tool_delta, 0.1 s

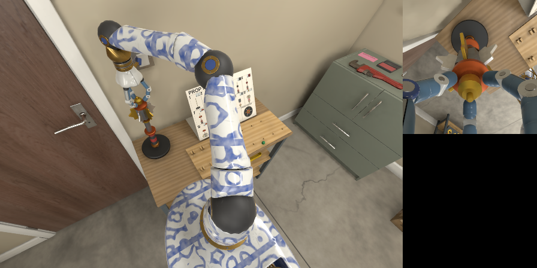R -257 500 531, 0 100 0, 75 0 -66, 37, tips 0 -26 146, 23 13 146, -23 13 146. Base. Head -29 54. Camera 868, 0 81 58, 100 0 0

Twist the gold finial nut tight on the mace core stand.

R499500500500500523493t500504500i497498500m504498500 B500500500 E500500
